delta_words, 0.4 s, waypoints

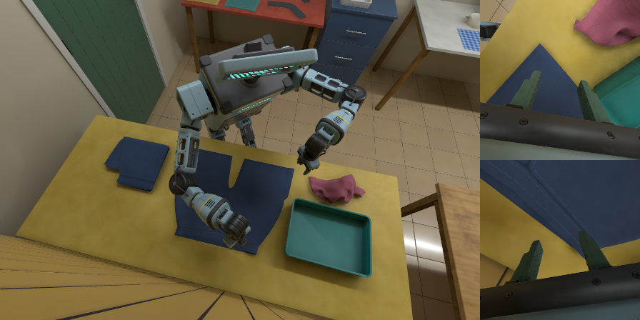R 15 1051 156, 2 99 -11, 75 6 66, 55. L 329 976 488, 0 100 0, 34 0 -94, 55. Base. Camera 1126, 2 88 47, 100 -3 0

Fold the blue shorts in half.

R right 78 down 20 near 7 tipaway 5 ccw 16 tipleft 2 L left 16 down 83 away 16 cw 28 B500500500
